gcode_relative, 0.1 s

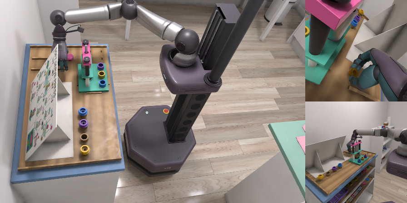R 630 -97 73, 0 0 -100, 4 100 0, 21, tips 15 27 124, 23 63 126, 6 63 125, -10 40 60, -21 39 54. Base. Camera 546 880 1116, -25 -55 -79, -97 19 17

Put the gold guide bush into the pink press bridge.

G91 G1 X-1.9 Y-3.5 Z18.1 A0.0 B0.0 C-3.7 S5.9
M100 (ring) 0.1 0.9 -1.2
